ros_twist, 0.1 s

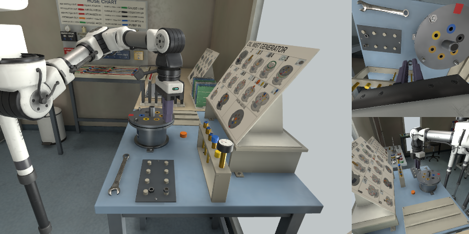R 623 -24 986, 0 0 -100, -12 99 0, 12. Camera 485 -579 1237, 26 88 -40, 96 -27 5

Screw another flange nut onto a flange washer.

twist: {linear: {x: 0.018, y: 0.133, z: 0.035}, angular: {x: 0.00, y: -0.05, z: 1.87}}
gripper: {position: 0.009}
